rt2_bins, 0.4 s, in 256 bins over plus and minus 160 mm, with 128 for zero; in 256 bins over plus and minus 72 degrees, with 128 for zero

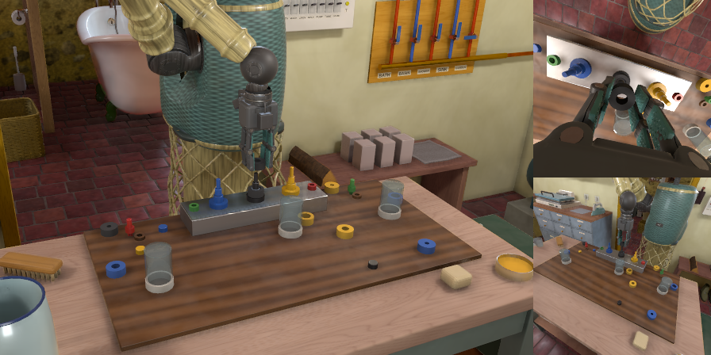R 627 -106 164, 1 1 -100, -11 99 0, 35. Camera 1878 -522 731, -85 30 -42, 32 95 3

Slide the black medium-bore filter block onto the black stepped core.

0 127 126 125 128 128 128 187
